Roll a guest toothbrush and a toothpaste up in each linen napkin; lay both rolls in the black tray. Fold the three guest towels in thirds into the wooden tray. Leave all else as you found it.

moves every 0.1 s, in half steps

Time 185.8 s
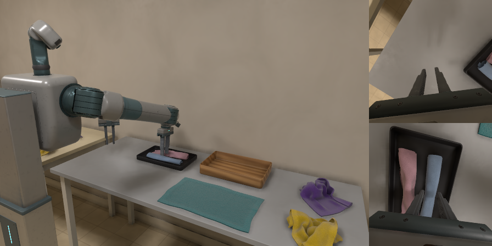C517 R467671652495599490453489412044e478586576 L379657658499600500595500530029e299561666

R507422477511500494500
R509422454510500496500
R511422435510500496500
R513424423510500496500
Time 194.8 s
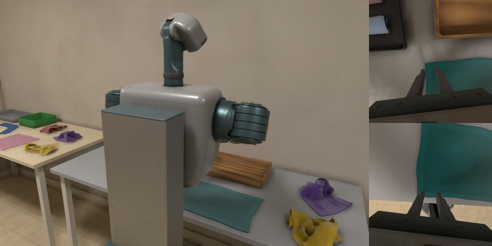C517 R481670535508600496586491450038e560594533 L503673587507600496590492458035e422568594

R448532501499486502500 L493514495501512498500
R463522501499490502500 L495510496501508498500
R478512500
hold
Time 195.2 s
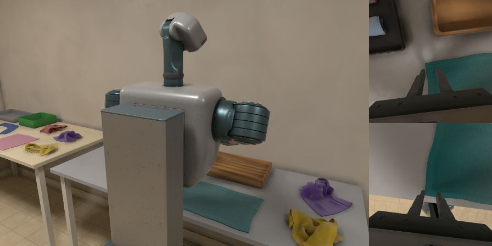C517 R474675535508600496590491456038e552596533 L502675587508600496588491453035e421569594

hold
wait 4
R503498497
L501498496
hold
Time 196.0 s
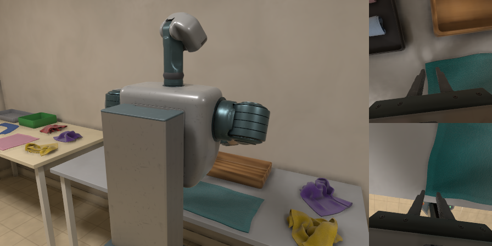C517 R473675535507600496590491457038e552597533 L502675587508600496588491453035e421569594

hold
hold
R501502498 L501502498
R501506498 L501506498
R501514498 L501512498500502500500
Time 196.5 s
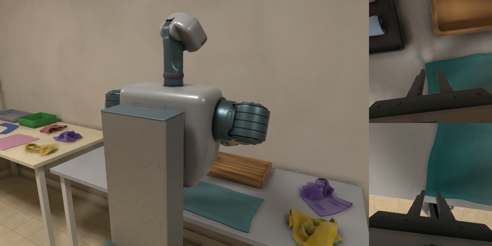C517 R473676535507600496590491457038e552597533 L502676587508600496588491453035e421569594

R501520498 L499518497
R501524498 L499522497
R500526500500502500500 L499526497500502500500
R500526500 L501526496
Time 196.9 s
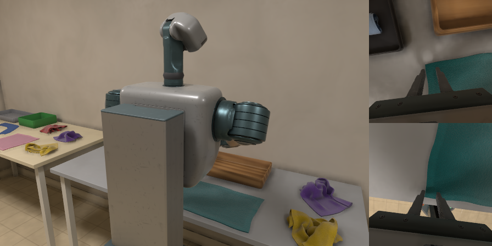C517 R473680535508600496589491456038e552599532 L502680587508600496587491451035e422571594

R500526500 L501526496
R501520498502502501500 L501520498
R501514498 L501514498
R501508498
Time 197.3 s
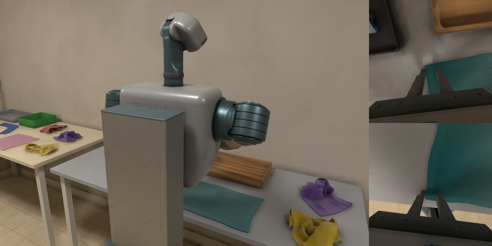C517 R473683535507600496589492455038e551601531 L502683587508600495587491451035e423574594

R501504498500500500497 L499506497502502501500
hold
hold
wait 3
R503502497 L501504496
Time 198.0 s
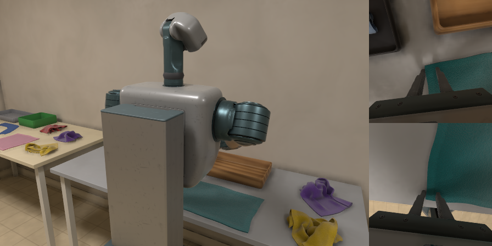C517 R473683535507600496589492455035e551601531 L502683587507600496586492451035e423574594

R506502496500500500494 L504506495500500500494
R509502495 L507506494
R511502494501500498493 L507504492499500497496
L509504493
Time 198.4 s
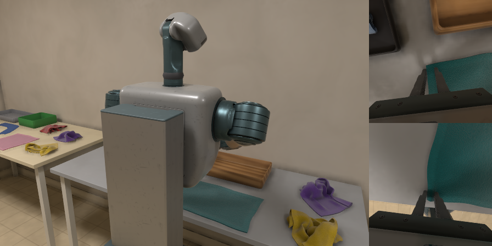C517 R474683535508600496589491455024e552601531 L503683587507600496587492451026e424574594

R509504495500500500497 L507504492499500497495
R509502495 L507504492500500500500
R507502494499500502494 L507506492500500500494
R509502493 L507506492
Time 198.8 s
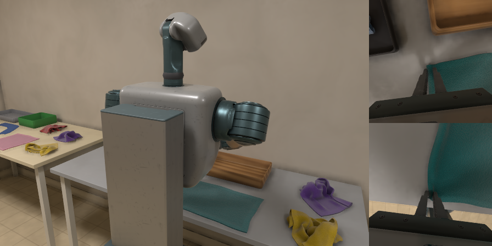C517 R475683535508600496589491455016e553600531 L504683586508600496586491451017e425574594

R507504494500500500496 L505508493500500500495
R507502494 L505506493
R505504493500500500496 L504504495500500500496
hold
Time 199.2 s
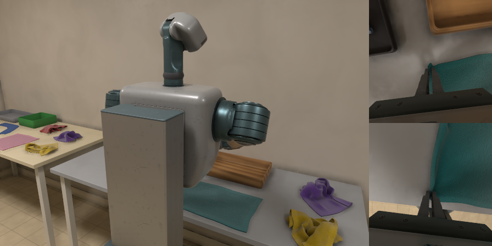C517 R476683534508600496589491455008e554600531 L505683585508600496587491451009e425574594

hold
hold
R501504496500500500497 L501504496502500501497
L501504496502500501504
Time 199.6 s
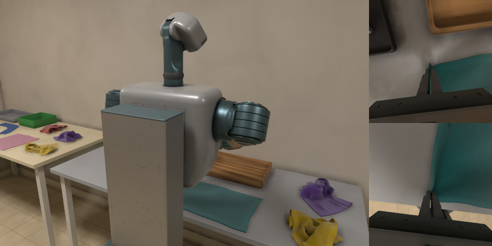C517 R476683534508600497589491456005e554600531 L505683585508600495587491451005e425574594

R501504496 L501504498502500501490
hold
L501504498500500500500
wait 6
R505498493 L503498497
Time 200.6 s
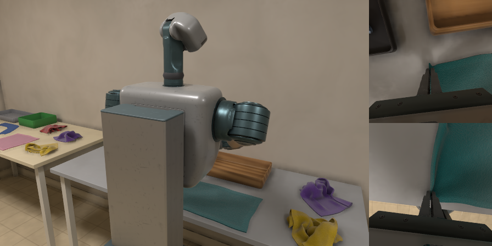C517 R476683534508600497589491456005e554600531 L505683585508600496587491451004e426575594

R507490492499500502500 L507490494502500501500
R513478488499500504500 L514478493501500503500
R519464486500500504500 L520466488503500503500
R521456485502500505500 L522456487503500503500
